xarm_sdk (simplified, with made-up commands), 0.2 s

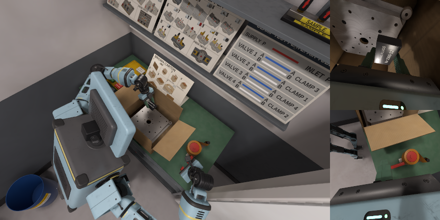R 440 -321 1138, 12 54 -84, 97 13 22, 0. L 524 161 1030, 12 -41 -90, 96 27 1, 48. Base. Camera 172 -348 2038, 36 35 -87, 82 -56 11
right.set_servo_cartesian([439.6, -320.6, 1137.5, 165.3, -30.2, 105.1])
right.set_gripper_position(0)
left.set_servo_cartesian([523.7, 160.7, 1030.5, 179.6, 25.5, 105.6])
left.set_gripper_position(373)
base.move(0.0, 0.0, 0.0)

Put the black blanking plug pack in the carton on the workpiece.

right.set_servo_cartesian([439.3, -320.7, 1137.1, 165.4, -30.2, 105.1])
left.set_servo_cartesian([537.1, 112.8, 1012.5, 179.5, 25.8, 105.6])
left.set_gripper_position(294)
base.move(-0.1, -0.1, 0.0)
